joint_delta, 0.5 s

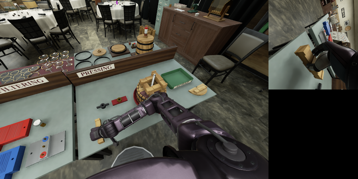R joints 54 12 -105 111 20 -51 11, 304 156 837, 38 6 -92, -16 99 0, 27, tips 13 18 104, 20 58 105, 5 57 106, -8 35 48, -18 34 43. Torso joints 729. Base. Head -14 52. Camera 124 -20 1444, 60 -15 -78, -25 -97 0

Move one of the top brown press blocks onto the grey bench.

R458496487426464559487485t500524493i499489497m500488496r500500500l500501499 B500500500
